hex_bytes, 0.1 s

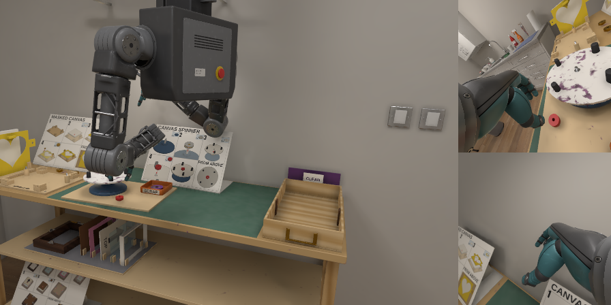R -427 145 1647, -46 85 25, 6 -25 97, 49, tips 15 3 125, 14 90 125, 6 44 74, -10 40 66. L -428 422 1262, -17 98 -7, 95 18 24, 47, tips 15 -16 124, 24 -78 125, 6 -78 125, -10 -40 66. Base. Camera 533, 1 23 97, 100 -5 0

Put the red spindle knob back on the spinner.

8008008008008008007DC8008008008008008008008008008008008008058128587B180D7AA99480D7C07F380082680080081A8008008047EB800800800
